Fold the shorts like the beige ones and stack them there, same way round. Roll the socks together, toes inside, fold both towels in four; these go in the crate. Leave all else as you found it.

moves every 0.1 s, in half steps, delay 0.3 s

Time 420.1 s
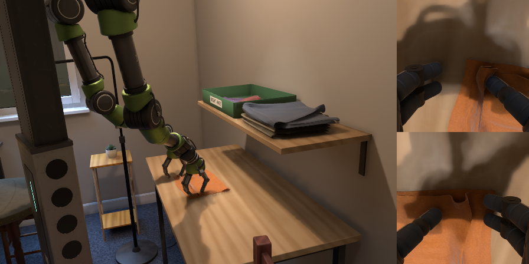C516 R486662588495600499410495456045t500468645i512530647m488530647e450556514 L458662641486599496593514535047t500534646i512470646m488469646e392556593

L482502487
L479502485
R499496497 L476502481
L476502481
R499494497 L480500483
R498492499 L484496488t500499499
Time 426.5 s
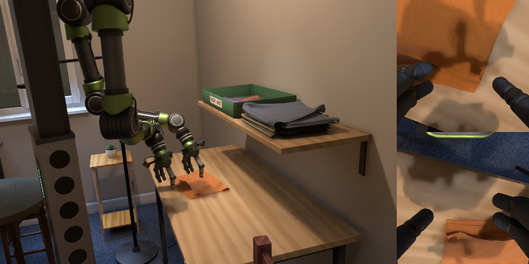C516 R457643575506599515440492580065t500459645i512540647m488540647e435558498 L487643597513599507560498420065t500542645i512460646m488460646e388558603

B531554459
B528549463
B525543468
B520535474
B514526481
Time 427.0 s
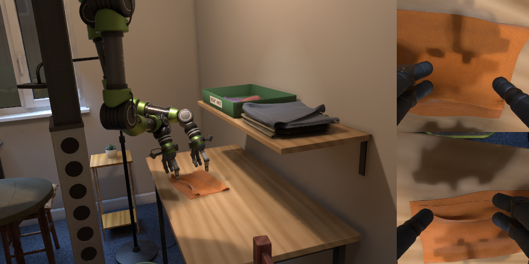C516 R462643599508599513454492588065t500459645i512540647m488540647e427558526 L495643616513599505546498411065t500542645i512460646m488460646e398558638

B509516488
hold
hold
hold
hold
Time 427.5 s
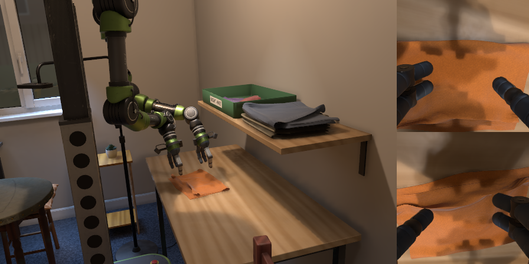C516 R465643611509599513461492592065t500459645i512540647m488540647e425558542 L500643625514599504539498408065t500542645i512460646m488460646e405558656

hold
hold
R502510504497500501500 L501510505499500502500
R505520503496498502500 L504520505498498503500
R509530501495498504500 L508530507499498506500
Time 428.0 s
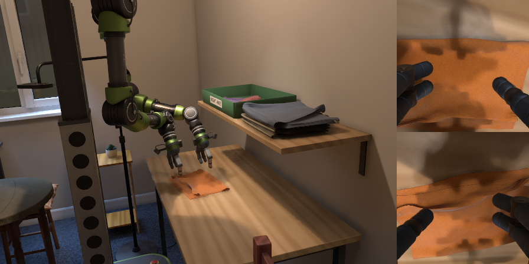C516 R465643609509599513460492591065t500459645i512540647m488540647e425558542 L499643624514599504540498408065t500542645i512460646m488460646e406558656

R511536502494496506500 L510536506498498508500
R513542505492496507500 L511542509497498510500
R513546505492496507500 L511546509497496510500
R512548507490498506500 L511548509497496510500
R510548506490498506500 L509548508497498510500
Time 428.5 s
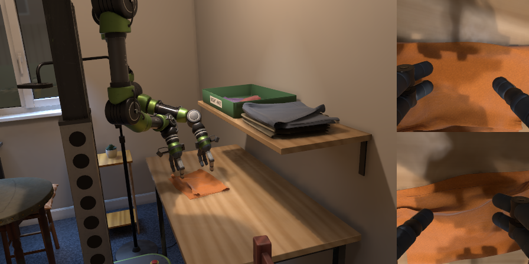C516 R467648610507599510459494591065t500459645i512540647m488540647e426559546 L501648626510599503541499409065t500542645i512460646m488460646e410558656

R509546505489498507500 L509544508497498510500
R509542505490498506500 L509542505497500510500
R505538503493500505500 L505538503
R502532501 L502532501
R498520499 L497522501
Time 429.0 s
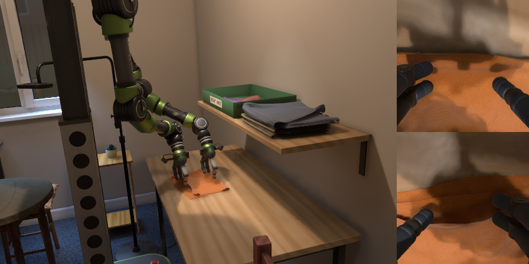C516 R469659612501600502458498591065t500459645i512540647m488540647e431559557 L503659628502600500542499409065t500542645i512460646m488460646e423555654

hold
hold
R498502499 Lt500500501
Ri500501500 Lm500500501
hold
